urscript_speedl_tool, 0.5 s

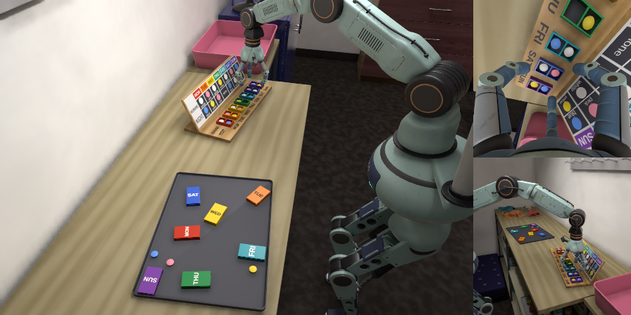R 61 669 1294, -1 100 -1, -91 0 42, 75, tips 0 -47 146, 39 22 145, -39 22 144. Base. Camera 741, 0 64 77, 100 0 0

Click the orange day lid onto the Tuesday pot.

speedl(in_tool([0.226, -0.042, -0.034, 0.01, 0.04, -0.30]), a=5)
rq_move(102)
set_thumb([0.000, 0.000, 0.000])
set_index([0.003, 0.003, 0.002])
set_middle([-0.003, 0.003, 0.002])
set_base([0.000, 0.000, 0.000])
